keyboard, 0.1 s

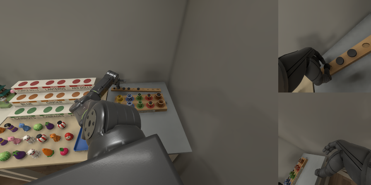R 243 478 5, -42 14 90, 89 25 38, 55, tips 12 6 104, 20 73 106, 6 73 105, -9 34 55, -18 32 50. L -171 590 679, 0 100 0, 8 0 -100, 8, tips 15 -24 91, 15 -51 92, 6 -37 59, -9 -33 53, -18 -33 48. Base. Head 69 44. Camera 626, 0 69 72, 100 0 0

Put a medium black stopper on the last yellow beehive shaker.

L> d3 r15 s13 k1 l1 x8 thumb -1 -2 -1 index 0 1 0 ring 0 0 -1
